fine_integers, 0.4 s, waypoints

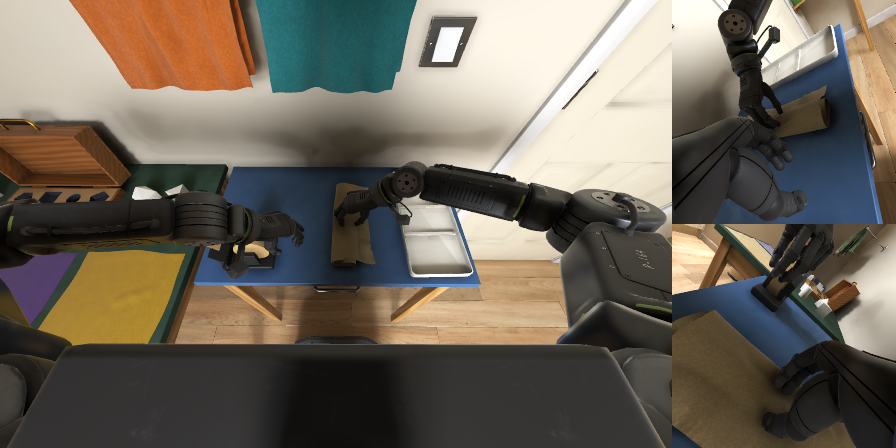R 448 -37 822, 0 15 -99, 4 99 15, 27, tips 13 20 105, 20 59 105, 5 59 105, -8 34 56, -18 33 49. L 344 109 887, 0 0 -100, -57 82 0, 30, tips 13 -18 104, 20 -61 105, 5 -60 105, -9 -34 55, -18 -32 50. Base. Head 0 58. Camera 122 1 1338, 53 0 -85, 0 -100 0
44814,-3705,82216,-662,-31311,-2288,2652,1277,1994,10474,1975,5922,10533,542,5891,10508,-836,3372,5564,-1826,3264,4948,34351,10943,88680,9323,-29998,46,2994,1285,-1801,10425,1963,-6064,10518,513,-6046,10489,-879,-3384,5518,-1808,-3244,4982,0,0,0,18,10126

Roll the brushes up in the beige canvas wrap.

44900,-3227,82178,-653,-31316,-2264,1236,1279,2628,10478,1975,5132,10537,541,5101,10511,-843,3453,5575,-1801,3264,4867,34364,10877,88679,9323,-29997,45,2978,1292,-1802,10391,1960,-6071,10516,511,-6065,10495,-885,-3381,5520,-1772,-3274,4938,-22,-3,-1,27,10123
